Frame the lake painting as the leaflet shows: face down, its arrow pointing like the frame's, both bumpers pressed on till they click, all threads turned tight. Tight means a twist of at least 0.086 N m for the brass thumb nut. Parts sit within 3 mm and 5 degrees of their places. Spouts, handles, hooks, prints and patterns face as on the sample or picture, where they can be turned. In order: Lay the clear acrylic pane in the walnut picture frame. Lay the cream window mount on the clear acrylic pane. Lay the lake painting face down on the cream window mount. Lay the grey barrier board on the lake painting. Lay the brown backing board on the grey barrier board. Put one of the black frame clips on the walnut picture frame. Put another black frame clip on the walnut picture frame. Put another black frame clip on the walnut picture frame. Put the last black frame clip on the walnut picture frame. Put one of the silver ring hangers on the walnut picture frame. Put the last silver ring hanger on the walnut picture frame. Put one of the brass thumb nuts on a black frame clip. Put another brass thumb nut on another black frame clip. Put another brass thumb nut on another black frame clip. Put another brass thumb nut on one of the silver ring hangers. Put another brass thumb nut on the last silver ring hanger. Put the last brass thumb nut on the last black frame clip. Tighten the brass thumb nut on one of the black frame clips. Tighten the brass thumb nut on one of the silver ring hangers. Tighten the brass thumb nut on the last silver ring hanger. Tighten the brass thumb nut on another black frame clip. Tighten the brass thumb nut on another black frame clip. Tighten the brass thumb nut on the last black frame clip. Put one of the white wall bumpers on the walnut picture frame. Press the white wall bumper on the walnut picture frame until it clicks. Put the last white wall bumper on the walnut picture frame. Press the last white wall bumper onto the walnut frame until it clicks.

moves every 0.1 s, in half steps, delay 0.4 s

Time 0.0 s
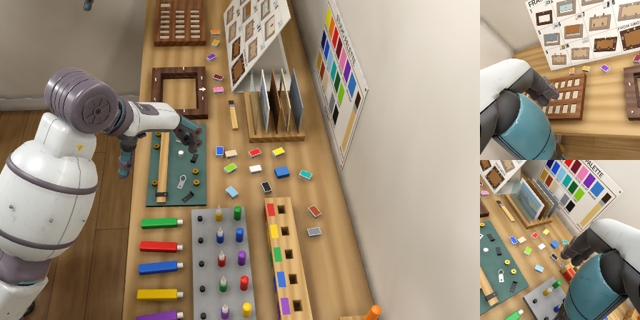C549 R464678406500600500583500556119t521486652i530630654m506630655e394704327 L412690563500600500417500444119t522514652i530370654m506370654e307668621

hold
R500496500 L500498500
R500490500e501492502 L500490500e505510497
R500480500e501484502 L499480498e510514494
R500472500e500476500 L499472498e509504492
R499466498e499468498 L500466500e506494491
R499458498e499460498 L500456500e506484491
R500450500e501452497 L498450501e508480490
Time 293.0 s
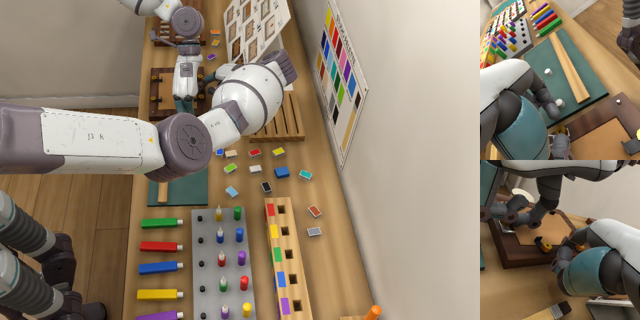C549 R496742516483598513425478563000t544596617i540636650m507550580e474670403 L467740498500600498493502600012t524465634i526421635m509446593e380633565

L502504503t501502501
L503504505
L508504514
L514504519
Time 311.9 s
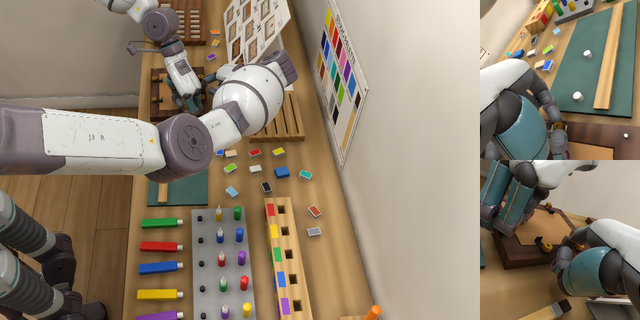C549 R497742516483598513425478563000t544596617i540637649m507550580e474670403 L467740500501600499436502577002t524458634i527426636m509446593e368627568

L502504503500504500500t501486494m500500496
L502504503501520502500i502513494m500500496
Ri498473506 L504504502501536502500m500500496
L503504501498544501500i503513493m500500496
L503506501498546501500
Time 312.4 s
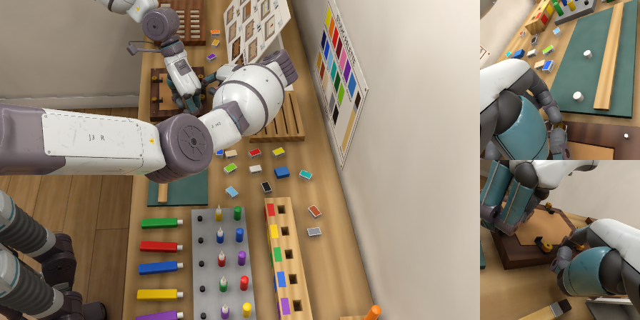C549 R497742516483598513426478563000t544596617i540637649m507550580e474670403 L467740500501600499436502577000t524458633i527428635m509447589e368627568

L502506499498546501500i503514492m500500496
L500506500499546503500
L501506502501546502500m500499497
L503506501501544502500
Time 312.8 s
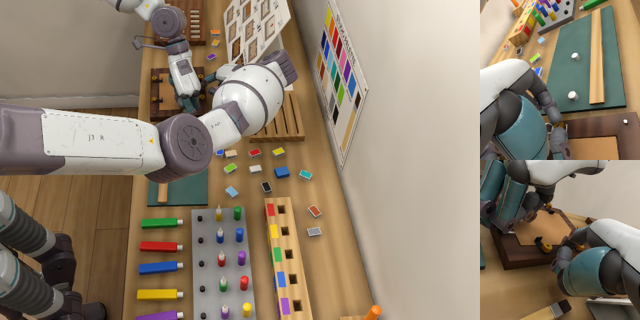C549 R497741516483598513426478563000t544596617i540636650m507550580e474670403 L467740500501600499459502591000t526457633i527428636m509446584e373630567

Ri498474506 L500506500501544502500e547504488
L500506500501546502500m500499498
Ri498475506 L501506502499546503500
L501508502499542503500
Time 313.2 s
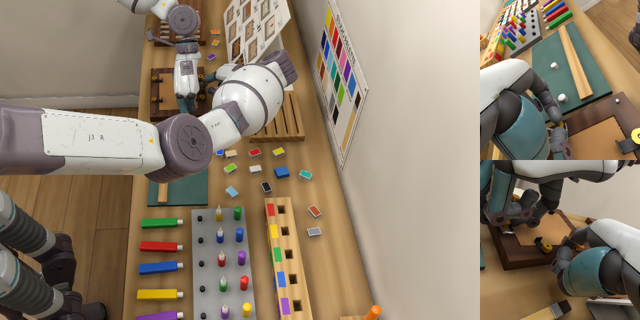C549 R497742516483598513426478563000t544596617i540636650m507550580e474670403 L468740499501600498492502600000t526457633i528428636m509446580e381633565

L501508502501528502500
hold
hold
Ri498475507 L502502503500500500500
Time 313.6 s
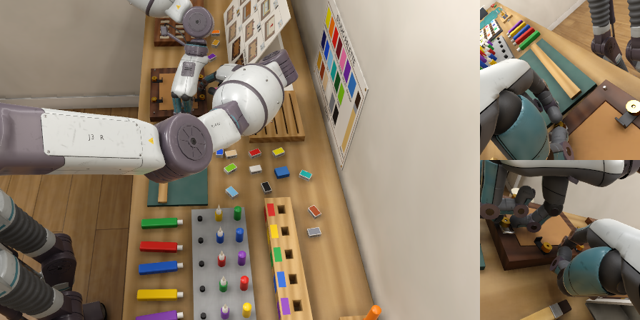C549 R497742516483598513426478563000t544596617i540636650m507550580e474670403 L467740499500600498524502597000t527457633i528428636m509444578e390634562

hold
hold
hold
Lt498489494i502512493
